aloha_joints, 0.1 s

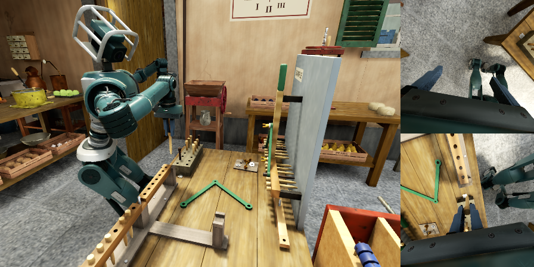R joints 92 79 -75 140 -76 101 0, 283 -280 245, 0 0 -100, -88 47 0, 14. L joints 94 74 -67 133 110 -108 63, 298 279 294, 0 0 -100, 0 -100 0, 110. Torso joints 350. Base. Camera 223 -1120 571, 21 91 -37, 97 -23 -1
[1.646, 1.292, -1.173, 2.323, 1.924, -1.893, 1.096, 1.00, 1.605, 1.385, -1.305, 2.438, -1.335, 1.755, 0.000, 0.13, 0.350, 0.000, 0.000, 0.000]

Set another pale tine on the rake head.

[1.646, 1.292, -1.173, 2.323, 1.923, -1.894, 1.096, 1.00, 1.589, 1.627, -1.278, 2.465, -1.326, 1.767, -0.214, 0.00, 0.350, 0.000, 0.000, 0.000]
